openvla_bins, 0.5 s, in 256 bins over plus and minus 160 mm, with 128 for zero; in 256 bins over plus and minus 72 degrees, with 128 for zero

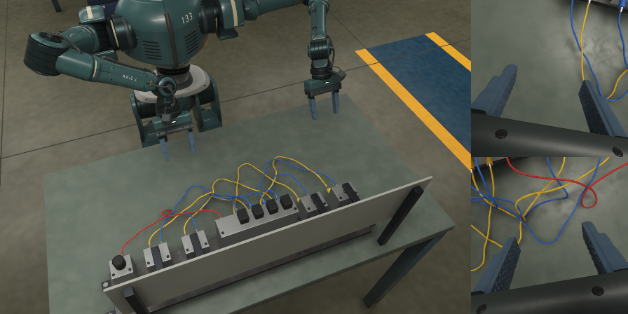R -170 -12 1112, 17 91 38, -94 26 -21, 70. L 301 -149 1220, 18 90 39, -94 28 -20, 70. Base. Camera 1056, 0 -62 -78

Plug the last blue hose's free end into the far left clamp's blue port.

done
